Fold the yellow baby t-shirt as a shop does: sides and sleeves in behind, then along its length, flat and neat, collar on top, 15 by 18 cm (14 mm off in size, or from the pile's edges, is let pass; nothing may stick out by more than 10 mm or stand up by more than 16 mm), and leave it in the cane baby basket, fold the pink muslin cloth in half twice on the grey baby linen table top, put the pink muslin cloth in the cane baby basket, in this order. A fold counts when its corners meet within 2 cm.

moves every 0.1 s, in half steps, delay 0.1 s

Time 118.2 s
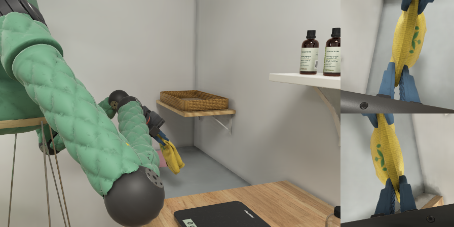C511 R496584536556569546566429524009e482568388 L487584559573569501434571476009e352607612

B500493559
B501492567
L497498502500500500497 B501491574
B501491574
B500492569
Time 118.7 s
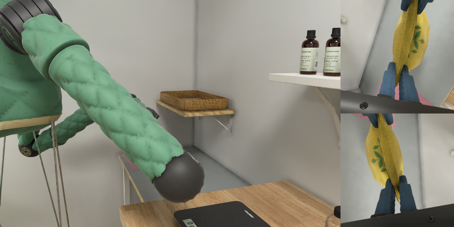C511 R486584562544569558559429538009e504568412 L473584582571569517440571462008e331607604

B500492561
B500494546
B500496531
B500499515
hold
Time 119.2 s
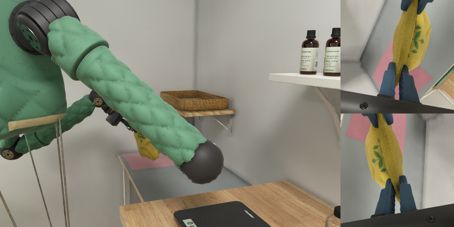C511 R475584579534569564552429548009e519568437 L458584597567569529448571452008e313607594

hold
hold
hold
hold
hold
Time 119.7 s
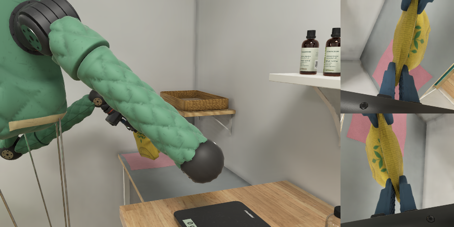C511 R475584579534569564552429548009e520568438 L458584597567569529448571452008e312607593

hold
hold
hold
hold
hold
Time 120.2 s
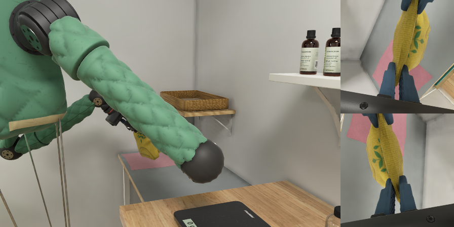C511 R475584579534569564552429548009e520568438 L458584597567569529448571452008e312607593

hold
hold
hold
hold
hold
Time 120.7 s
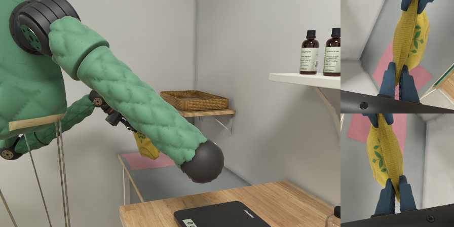C511 R475584579534569564552429548009e520568438 L458584597567569529448571452008e312607593

hold
hold
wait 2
R497490499e501492502 L497490499e505492504
R497474499e501476502 L497474499e505476504
R497458499e502460503 L497458499e506462503
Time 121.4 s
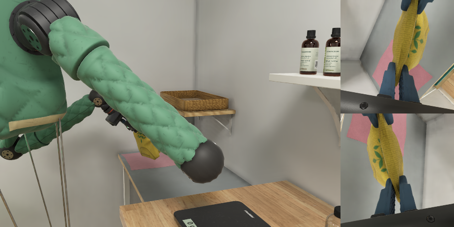C511 R475584579534569564552429548009e520568438 L458584597567569529448571452008e312607594

R497450499e503454505 L497450499e508456502
R497450499e503454505 L496450500e506456503
R496458500e501456502 L497458502e503456501
R496474500e500470500 L498474501e500470500
hold
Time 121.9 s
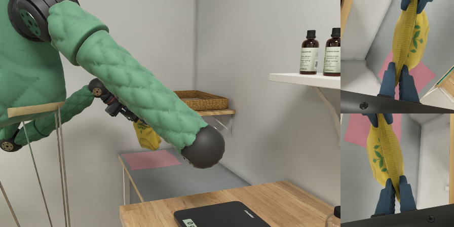C511 R475573579534569564552429548009e520557438 L458573597567569529448571452008e313596594

hold
L497498499
hold
hold
hold
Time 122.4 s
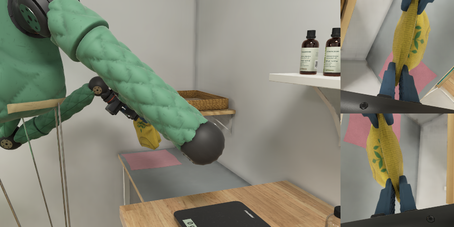C511 R475572579534569564552429548009e520555438 L458572597567569529448571452008e312595593

Le508508477
Le511518450
Le515522432
Le516520438
hold
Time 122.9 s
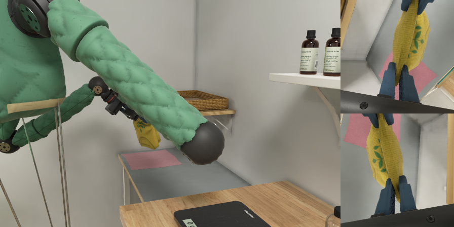C511 R475571579534569564552429548009e519555438 L458572597567569528448571452008e313598585

hold
hold
hold
hold
hold
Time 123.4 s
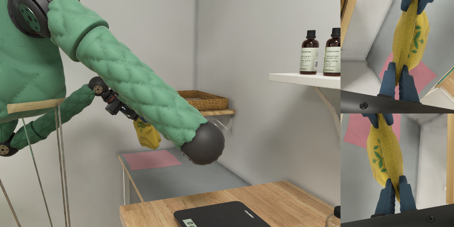C511 R475571580534569564552429548009e520555438 L458572597567569529448571452008e314599581

hold
hold
hold
R499486503500502500500 L500486504500502500500
R503474505500506500500 L503474510499504498500
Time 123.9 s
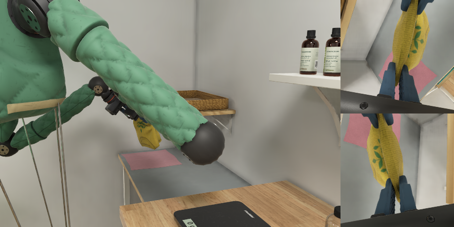C511 R475571579534569564552429548009e520555438 L458571597567569529448571452008e314599580

R504464507500508500500 L507464512499506498500
R503464510499508498500 L510462513500508500500e536496530
R505458509499508498500 L511456512500510500500e540496535
R506456510500508500500 L511456512500510500500e542494538
R508452509500510500500 L513452515500510500500
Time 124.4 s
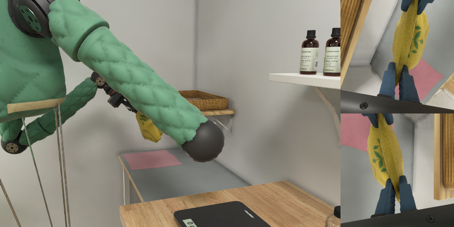C511 R477563581538569562555429544009e520556444 L461562600569569524445571456008e320598587

R508454509499510498500 L514452517500510500500
R509452511499510498500 L515452519499510498500
R508452514500512500500 L517452518499510498500
R510452513500512500500 L517452518500510500500
R511452515502512499500 L517452518500510500500e550484540
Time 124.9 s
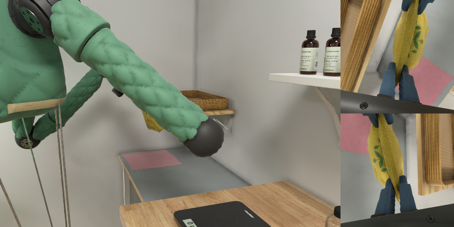C511 R480551585544569558559430539009e522556454 L466551605571569517441571461008e331595598

R512456514499510498500 L518456520500510500500e547486535
R512458514499510498500 L520458519500510500500e546484536
R515460514500510500500 L521462518500510500500e542482538
R513464515500510500500 L522462519500510500500e541480536
R513468515500510500500 L521468520500510500500e539482533
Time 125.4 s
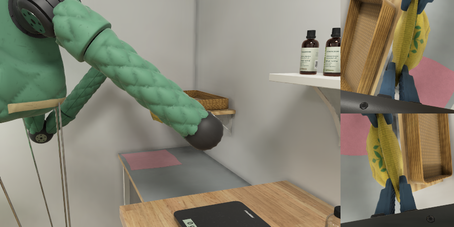C511 R484541588549569554563430533009e523554465 L472541610572569511438570466008e342591608

R515470514500510500500 L521470520500510500500
R513472515499510503500 L521472518498508501500
R515474514499508503500 L520472516499508503500
R514476513499508503500 L520476516498508505500
R514478513497508504500 L520478516498508505500
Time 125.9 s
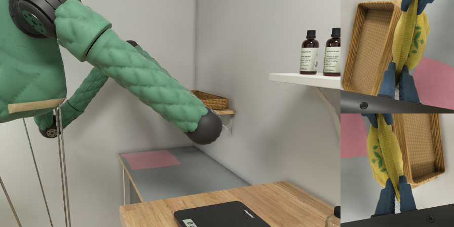C511 R488534593552570549566431529009e524553474 L478534615571570505434569471008e351586615

R512480514498506505500 L520480516497506504500
R514482513498506505500 L518482515498506505500e538482518
R513484511498506505500 L517486513498506505500
R512486509498506505500 L516486512498506505500
R512488509497504506500 L515488510498504505500
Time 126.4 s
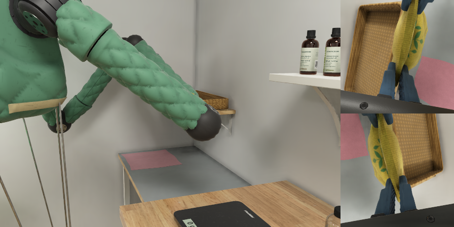C511 R493530596551573545571435526009e524551480 L484530619568573499429565474008e360582621

R509492508498504505500 L512490509498504505500
R509492508497504504500 L511492508498504505500
R507494505499504503500 L509494508497504504500
R504494503499502503500 L505496504
hold
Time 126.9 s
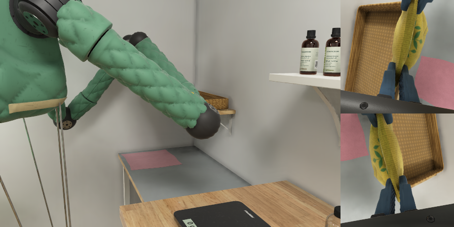C511 R496529599549576542575438525009e524551483 L488529622565576496425562475008e365578625

R497496499
hold
hold
hold
R497498499
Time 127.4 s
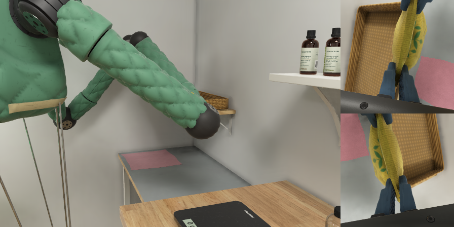C511 R496529599549576542575438525009e524551483 L488529622565576496425562475008e365578625

R496498500 L497496499
L496496500
hold
hold
hold
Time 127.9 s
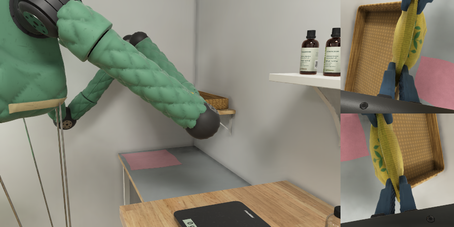C511 R495529599549576542575438525009e523551484 L487529622565576496425562475008e365578625

hold
L499498498
hold
hold
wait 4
R504496500 L504496500501500502500
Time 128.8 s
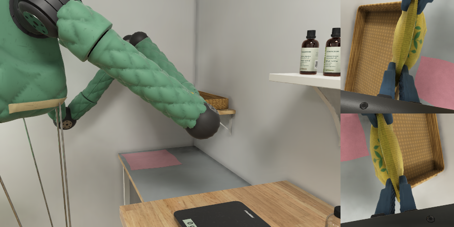C511 R495529599549576542575438525009e523551484 L487529622565576496425562475008e365578625

R511496503499500503500 L511496503499500503500
R516496505 L516496505499500503500
R519498505499500503500 L519498505500500504500
R522498506497500504500 L520498507500500504500
R522498506498500505500 L523498508498500505500e531490501
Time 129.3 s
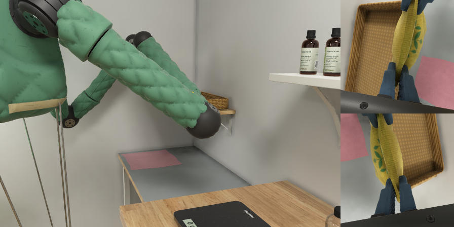C511 R499529600547578541576440525009e524550483 L491529623562578496424559475008e369576626

R523498508498500505500 L523496508498500505500
R525498507498500505500 L525498507498500505500
R527498508498500505500 L526498509498500505500
R527498508498500505500 L526500510498500505500
R528500509498500505500 L528498509498500505500
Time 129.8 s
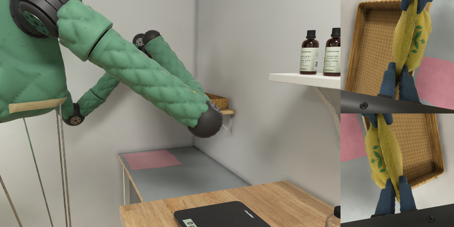C511 R506529603543581540579445526009e525549482 L498529626559581494421555474008e375573627

R528500509497500506500 L528500509497500506500
R528500509498500508500 L528500509497500506500
R528500509498500508500 L528500509498500508500e526470522
R528500509499500507500 L528500509498500508500e519460538
R528498509498500505500 L527498512498500508500e521462534
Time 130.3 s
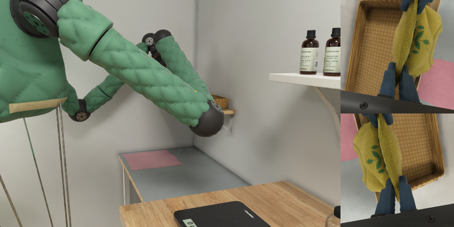C511 R515530605538584538582451528009e526548481 L507530628553584492418549473008e382568629

R526502510497500506500 L525502511497500506500
R525502511497500506500 L526502509497500506500
R524504510498500508500 L526504509499500507500
R523504508498500508500 L523504508499500507500
R522506506498500508500 L522506506498500508500
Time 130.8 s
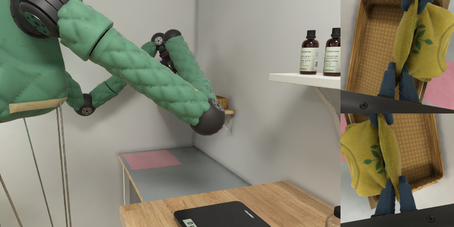C511 R522532608532587536585457529009e527547482 L514532631547588491414543472008e388562634

R522506506498500505500 L520504507497500506500
R520506507498500505500 L520504507498500505500e523478508
R517506506498500505500 L516506507498500505500e516474516
R513504507498500505500 L514506508498500505500e513470523
R512506505498500505500 L511504508498500505500e512472521
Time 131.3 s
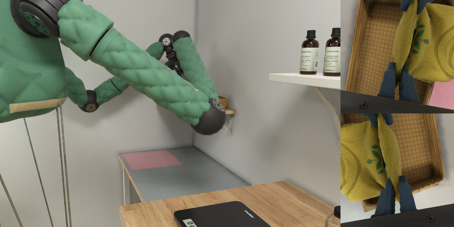C511 R528534610527590535588462529009e527547482 L520534633542590489412538471008e393557635

R510504506497500504500 L510504506498500505500e516478512
R509504504497500504500 L509502504497500504500e518484504
hold
L499498498
R497496499
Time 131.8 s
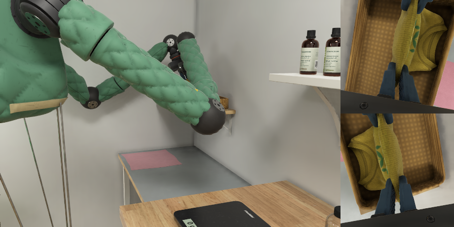C511 R531536611524591534589466530009e527547482 L523536634539591487411534470008e395553638

hold
hold
hold
R496496500 L497498502
hold
R494496501
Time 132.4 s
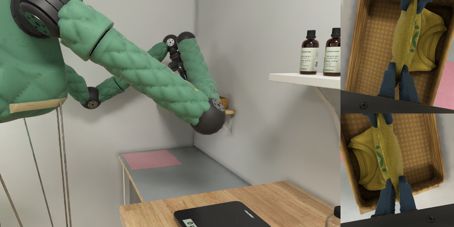C511 R531536611524591534589466530009e527547482 L523536634539591488411534470008e395553638

L496496500
R496496500
hold
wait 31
Le518510476
Le531526453
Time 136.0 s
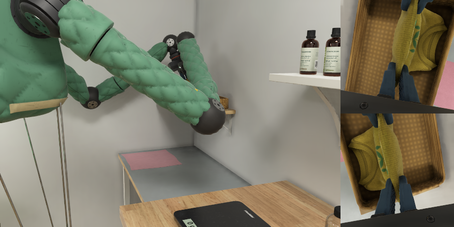C511 R531536611524591534589465530009e527547483 L523536634539591488411534470008e395553638

Le537532440
Le539528439
Le538522442
Le531514453
hold
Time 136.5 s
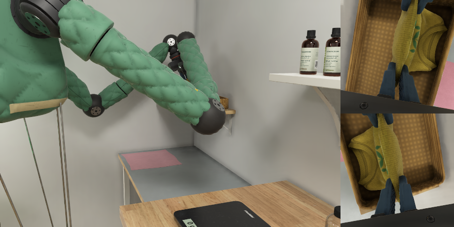C511 R531536611524591534589465530009e527547483 L523536634539591487411534470008e402561624

hold
hold
hold
hold
hold
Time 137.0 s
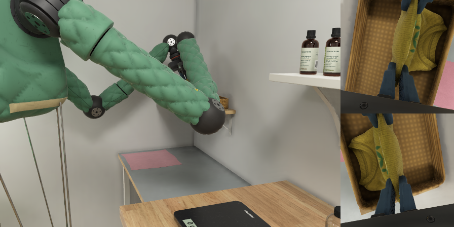C511 R531536611524591534589465530009e527546483 L523536634539591487411534470008e403562621

R497488499501500497500 L497488499503500496500e501494511
R496480500502500492500 L495480498504500491500e491492521
R493474499504500486500 L493474499505500488500e484492525
R493472499506500485500 L491472500504500486500e483490523
R492472498506500485500 L492472498504500486500e487496517
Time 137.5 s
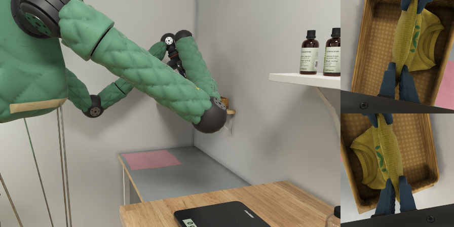C511 R531532611530589535587459529009e528545483 L523532634545589490413541471008e401562624

R492470498506500485500 L490470499505500484500
R489470497506500485500 L491472496505500484500
R489470497505500484500 L489470497505500484500
R485472497505500484500 L486472496505500484500
R484472495505500484500 L482472496505500484500
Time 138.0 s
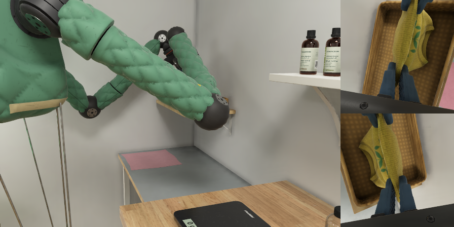C511 R529526610541582539580447527009e530543482 L521526633557582494420553473008e396563626

R481474495505500484500 L481474495506500485500
R481478495506500485497 L481476495506500485500
R478482494507500487500 L480482493504500486500
R475486493505500488500 L475486493504500486500
R469488490503500489500 L470488492505500488500e476520490
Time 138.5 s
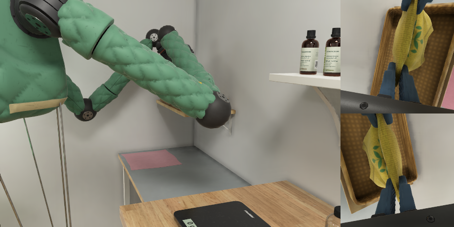C511 R525521609551574543573436524008e531541481 L517521632567575497427564475008e391567626

R461488488503502489500 L462490489505500488500e471522489
R453490485503500489500 L453492485503502489500e466524489
R448490486503500489500 L447490484503502489500
R447490484503500489500 L446492482502500492500
R447492484502500492500 L449492483502500492500
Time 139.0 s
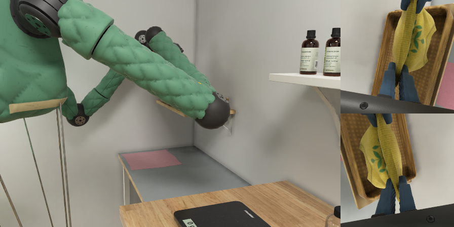C511 R514519605558568545566429522008e530542482 L506519629574568499434572478008e382573623

R453496485502500495500 L453496485502500495500
R457496485 L458496487503500496500
R464498488501500497500 L465498487e482512492
R469500490 L471500489500500500500
R474506491498500501500e496504505 L474508491
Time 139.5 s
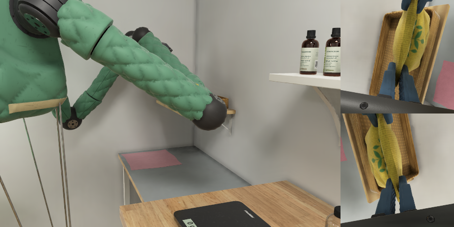C511 R504518602561565546563426521008e529544484 L496518625576565500436574479008e373577622

R477510492e496506500 L477510492499500503500
R477516492497500504500e493510499 L477516492497500504500
R479518491498500505500 L480518493498500505500
R482520492498500505500 L481520495498500505500
R485520494498500505500 L485518494498500505500
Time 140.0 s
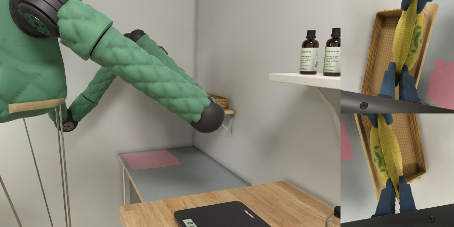C511 R499522600558568545566428522008e527546485 L491523624574568499434572478008e368580621

R486520496498500505500 L487520493498500505500
R489518497498500505500 L488518495498500505500
R491518496498500505500 L489516497498500505500
R491516496498500505500 L491516496498500505500
hold
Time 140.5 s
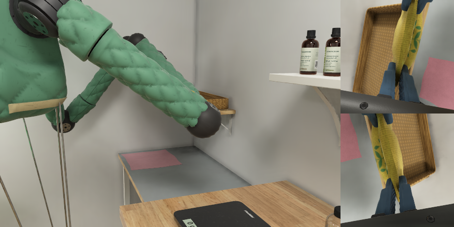C511 R496528600555571544570432523008e524550483 L488528623570571498430568477008e365581620

R496500497
hold
hold
L497498499
hold
L499498498
R498498497
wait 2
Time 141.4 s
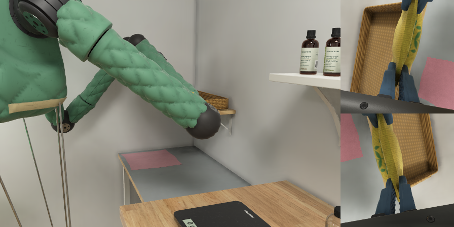C511 R496529599554572544570433524008e524551483 L488529623570572498430567476008e364581620

hold
R491492496 L491492496
R483486494501502497500 L483488494501500497500
R477484492502500495500 L477484492502500495500e493506495
R474484491502500495500 L474486491e492506493
R476486490502500495500 L474486491503500496500e491504496
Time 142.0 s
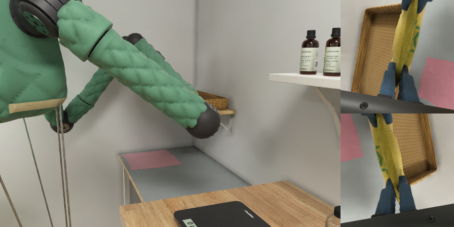C511 R494527598555571544569432523008e524550484 L486527622571571498431568477008e363582620

R475488493 L477488492503500496500
R478492494501500497500 L480492493
R483492494 L483492494501500497500
R489496492 L488496495
R493498495 L493498495
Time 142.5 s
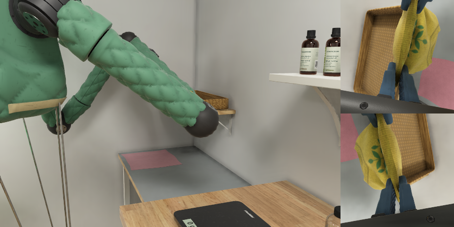C511 R488525597557569545567429522008e523550487 L480525620572569499433571478008e359583619

R496504497 L497502495498500501500
R499508498499500503500 L498508497499500503500
R499512498497500504500 L499512498498500505500
R499514498498500505500 L500514500
R499514498498500505500 L500514500497500504500
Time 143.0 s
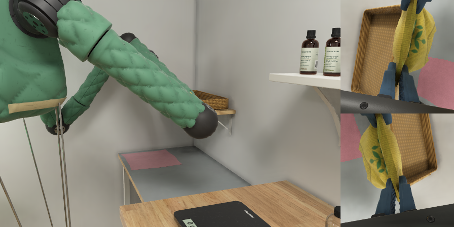C511 R488527596556570544568431523008e522552486 L480527620571570499431569477008e358583619

R501512497 L500514500497500504500
R499506498 L499506498499500503500
hold
hold
hold
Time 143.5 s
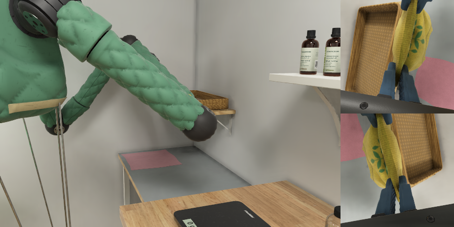C511 R488530597554572544570433524008e521553485 L480530620569572498430567476008e358584619

hold
hold
L499496498
hold
hold
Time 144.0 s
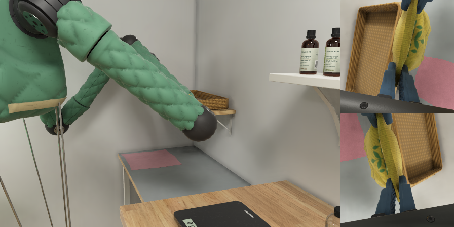C511 R488530597554572544570433524008e521553485 L480530620569572498430567476008e358584619

hold
hold
hold
R503500501 L503498498
R508504502499500503500 L509502500501500502500
